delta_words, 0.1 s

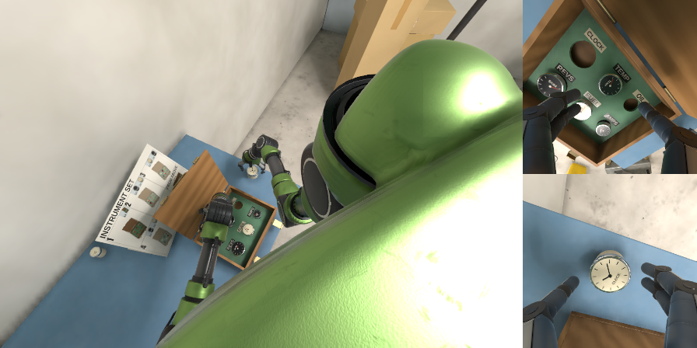R -47 944 523, 0 100 0, 100 0 -7, 87, tips 0 -52 146, 12 51 147, -12 52 147. L -151 856 259, 0 100 0, -25 0 97, 81, tips 0 49 146, 12 -49 147, -12 -48 147. Base. Head -43 62. Camera 1002, 0 88 47, 100 0 0

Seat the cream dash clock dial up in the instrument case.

R down 15 near 1 close 9t500505500i500495500m500496500 L right 0 close 1t500500500i500500500m500500500 B500500500
